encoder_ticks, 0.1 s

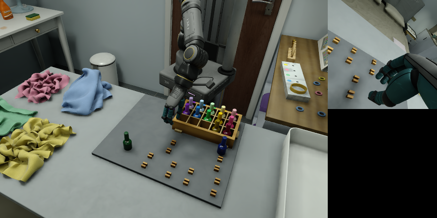R joints -13 17 27 107 -53 40 78, 474 237 912, 0 2 -100, 100 -8 0, 24, tips 13 21 105, 20 57 105, 5 58 105. Torso joints 472. Base. Camera 948 589 1439, -59 -50 -64, -65 76 1
1902,2243,2355,3262,1450,2499,2939,24,13,21,105,20,57,105,5,58,105,472,0,0,2048

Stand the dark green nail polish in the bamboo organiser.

1991,2307,2351,3197,1448,2461,2838,24,13,21,105,20,58,105,5,58,105,472,0,0,2048
